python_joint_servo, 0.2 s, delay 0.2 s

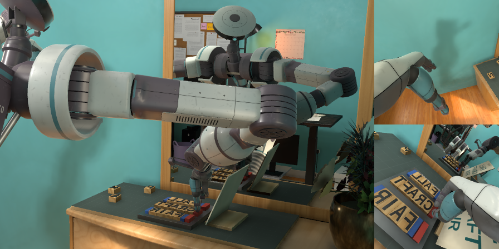R joints 106 78 -110 118 37 -43 65, 610 -398 64, -2 0 -100, 100 2 -2, 0, tips 21 42 152, 24 71 153, 9 54 91. L joints 98 57 -41 114 65 -99 43, 699 306 485, 0 0 -100, -100 0 0, 119, tips 22 14 152, 30 -130 154, 6 -130 154. Torso joints 447. Camera -969 -748 649, 95 24 -17, 25 -97 3
right.servo_j([1.845, 1.370, -1.914, 2.064, 0.645, -0.745, 1.132])
right.gripper.move(0.000)
right.move_thumb(0.021, 0.042, 0.152)
right.move_index(0.024, 0.071, 0.153)
right.move_middle(0.009, 0.054, 0.091)
left.servo_j([1.710, 0.993, -0.721, 1.990, 1.132, -1.728, 0.746])
left.gripper.move(0.119)
left.move_thumb(0.022, 0.014, 0.152)
left.move_index(0.030, -0.130, 0.154)
left.move_middle(0.006, -0.130, 0.154)
torso.move(0.447)

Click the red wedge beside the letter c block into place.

right.servo_j([1.854, 1.379, -1.899, 2.077, 0.682, -0.775, 1.098])
right.gripper.move(0.004)
right.move_thumb(0.021, 0.039, 0.153)
right.move_index(0.023, 0.077, 0.155)
right.move_middle(0.009, 0.054, 0.092)
left.servo_j([1.714, 0.993, -0.719, 1.991, 1.134, -1.732, 0.747])
